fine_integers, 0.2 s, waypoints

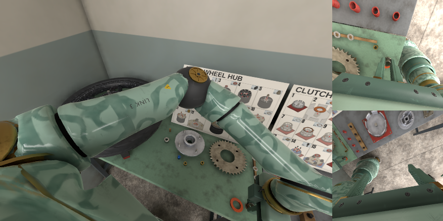R 313 -477 341, 1 1 -100, 1 -100 -1, 110. L 354 -134 53, 0 -1 -100, -98 -18 0, 15. Base. Head 35 45. Camera 151 46 530, 58 41 -71, 57 -82 0
31340,-47733,34085,-31349,-105,-143,11000,35412,-13376,5342,24099,-20084,141,1531,0,0,0,6097,7846

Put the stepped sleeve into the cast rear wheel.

31344,-47706,34094,-31359,-105,-141,11000,35688,-7615,6782,24110,-20084,43,895,2,-11,0,6069,7856
